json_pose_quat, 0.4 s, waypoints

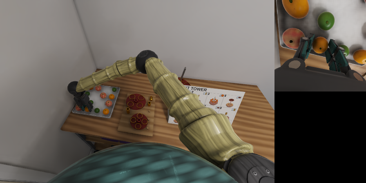R 688 257 39, 0 0 -100, -36 -93 0, 45. Base. Head -13 50. Camera 126 -17 812, 63 -14 -76, -22 -98 0
{"arm": {"position": [0.688, 0.257, 0.039], "rotation": [0.001, 0.983, -0.185, -0.001], "gripper": 0.045}, "base": [0.000, 0.000, 0.000], "head": [-0.220, 0.867]}

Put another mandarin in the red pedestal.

{"arm": {"position": [0.687, 0.244, 0.086], "rotation": [0.000, 0.979, -0.202, 0.000], "gripper": 0.041}}
